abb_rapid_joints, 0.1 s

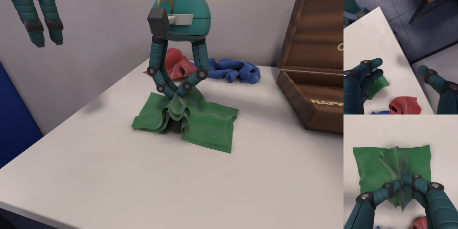R joints 115 16 -107 71 118 -64 -18, 466 79 60, 1 0 -100, 7 100 0, 0, tips 0 -8 143, 12 9 145, -12 9 145. L joints 112 82 -101 112 -72 77 107, 415 288 160, -1 1 -100, 51 86 0, 68, tips 0 43 146, 12 -42 147, -12 -42 147. Torso joints 482. Base. Head 14 34. Camera 194 22 196, 80 20 -57, 25 -97 0
T_ROB_R: MoveAbsJ [115.2,16.4,-107.3,71.3,118.5,-63.6,-18.3], vmax, fine, tool0;
T_ROB_R: g_MoveTo 0.0;
T_ROB_R: Set_thumb [0.0,-7.6,142.5];
T_ROB_R: Set_index [11.5,8.6,145.0];
T_ROB_R: Set_middle [-11.5,9.1,145.4];
T_ROB_L: MoveAbsJ [112.3,81.8,-101.3,112.3,-72.3,77.0,107.5], vmax, fine, tool0;
T_ROB_L: g_MoveTo 68.0;
T_ROB_L: Set_thumb [0.0,43.3,145.7];
T_ROB_L: Set_index [11.5,-42.2,146.5];
T_ROB_L: Set_middle [-11.5,-41.6,146.7];
Set_torso [482.3];
Set_base [0.0,0.0,0.0];
Set_head [14.2,34.4];

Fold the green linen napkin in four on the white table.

T_ROB_R: MoveAbsJ [115.1,16.4,-107.3,71.2,118.5,-63.7,-18.3], vmax, fine, tool0;
T_ROB_R: Set_thumb [0.0,-1.1,138.5];
T_ROB_R: Set_index [11.5,3.1,142.0];
T_ROB_R: Set_middle [-11.5,3.6,141.9];
T_ROB_L: g_MoveTo 68.2;
T_ROB_L: Set_thumb [0.0,43.4,145.6];
T_ROB_L: Set_index [11.5,-42.3,146.4];
T_ROB_L: Set_middle [-11.5,-41.8,146.7];
Set_base [0.0,-0.2,0.0];
Set_head [14.2,34.3];
